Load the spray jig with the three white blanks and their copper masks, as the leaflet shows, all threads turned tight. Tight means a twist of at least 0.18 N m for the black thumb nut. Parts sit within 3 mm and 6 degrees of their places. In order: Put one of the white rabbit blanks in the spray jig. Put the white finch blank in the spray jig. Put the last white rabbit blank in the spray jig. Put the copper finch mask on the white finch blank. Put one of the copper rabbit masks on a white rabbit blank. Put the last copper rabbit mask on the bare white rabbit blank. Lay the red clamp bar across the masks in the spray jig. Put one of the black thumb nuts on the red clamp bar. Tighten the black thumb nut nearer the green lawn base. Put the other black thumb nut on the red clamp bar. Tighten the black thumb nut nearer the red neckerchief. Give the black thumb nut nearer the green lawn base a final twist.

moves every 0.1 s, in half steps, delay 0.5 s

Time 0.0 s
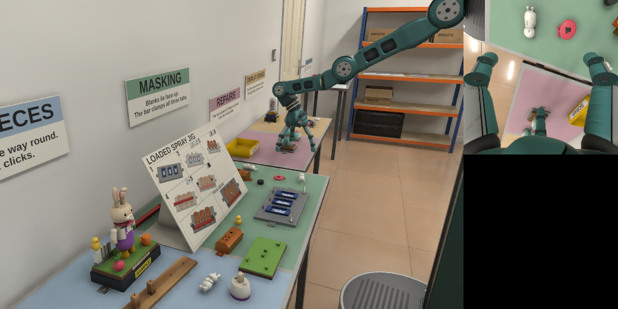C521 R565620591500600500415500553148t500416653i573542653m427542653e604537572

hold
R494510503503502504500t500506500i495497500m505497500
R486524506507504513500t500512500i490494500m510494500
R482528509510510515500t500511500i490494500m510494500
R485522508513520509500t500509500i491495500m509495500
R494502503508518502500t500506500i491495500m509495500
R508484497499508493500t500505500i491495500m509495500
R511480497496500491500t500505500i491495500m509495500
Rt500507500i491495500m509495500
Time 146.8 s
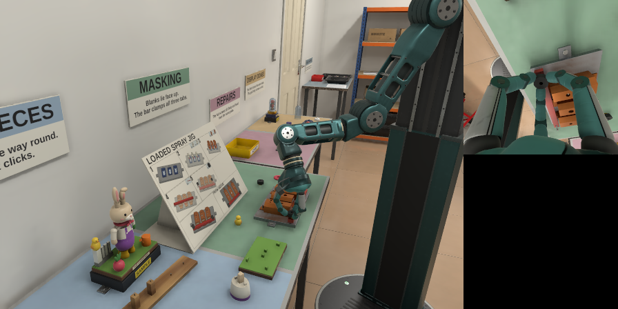C521 R546638484500600505482495598021t500482652i517510652m483510652e609568506

R500500500501580507500t500507497i492494496m509493495
R500500500500544504500i492494496m509493495
Rt500506498i493495497m507494497
Rt500504498i495495498m505495497
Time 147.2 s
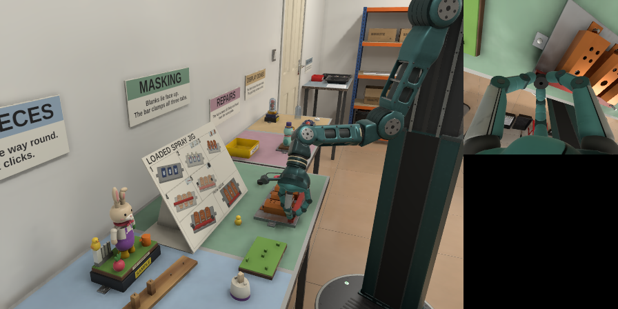C521 R545638484501600505562496578021t500482652i517510652m483510652e622572506

Ri495495498m505495497
R500496500t500503499i497497498m503497498
R502490501t500501500i499499500m501499500
R502486501499486497500t500499500i501500500m499500500
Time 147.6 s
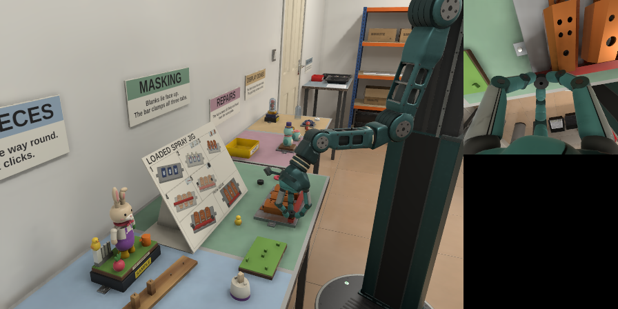C521 R545638484500600504591498542021t500482652i517510652m483510652e625573506

R500486500500450491500i501501500m499501500
R498488499501418485500t500499499i502501499m498501499
R497494501499398486500m499501500
R497498501494388490500t500498500
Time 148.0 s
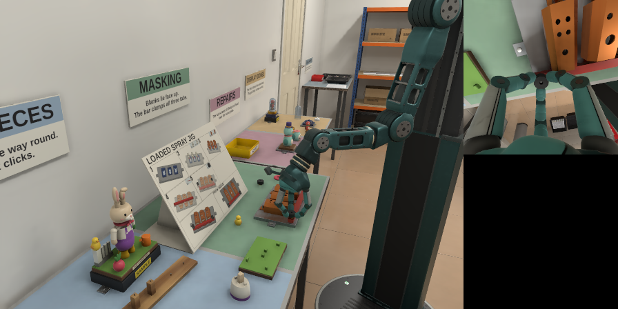C521 R545638484500600505590498543023t500481652i518510652m482510652e625573506

R497500501492386494500t500498501m499501501
R497500501494386495500t500498501i501501501
R498500499495384493500
R500498500493384492500t500499500
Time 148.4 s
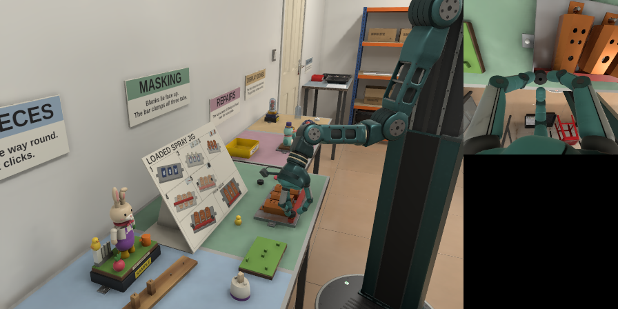C521 R546636484505600506557492582026t500479652i519511652m481511651e617571506

R500498500493386492500t500499500
R498500499495386493500
R498500499495386493500
R501498498493386492500
